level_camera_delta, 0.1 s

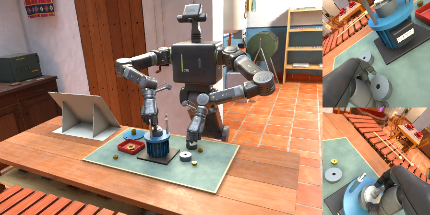R -63 514 1175, 10 99 -1, -9 0 -100, 24, tips 16 19 125, 15 71 126, 7 45 63, -10 43 56, -22 42 51. L 111 637 1232, -9 99 6, 47 -1 88, 47, tips 15 -5 125, 15 -89 125, 6 -44 74, -10 -40 66, -21 -39 60. Base. Camera 1519, -2 33 94, 100 7 0

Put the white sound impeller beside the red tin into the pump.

R500500500500500500502t500499500i500501500m500499501r500500500l500499500 L500504500500500500488t500491500i500511500m500501500r500500500l500500500
